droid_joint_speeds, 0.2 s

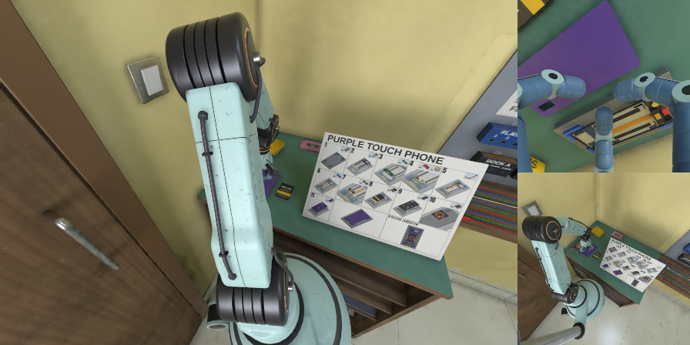R joints 103 22 119 25 43 -116, -91 -426 47, 9 -5 -99, 99 -10 9, 27, tips 0 -27 133, 16 9 133, -16 9 133. Torso joints 143. Base. Head -97 43. Camera -26 128 599, -9 -73 -68, -99 13 0

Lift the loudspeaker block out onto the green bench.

[-0.41, -0.03, -0.06, 0.22, -0.06, -0.39, 0.85, 0.000, 0.012, 0.001, -0.006, -0.003, 0.001, 0.005, -0.002, 0.001, 0.000, 0.000, 0.000, 0.00, 0.00, 0.00]
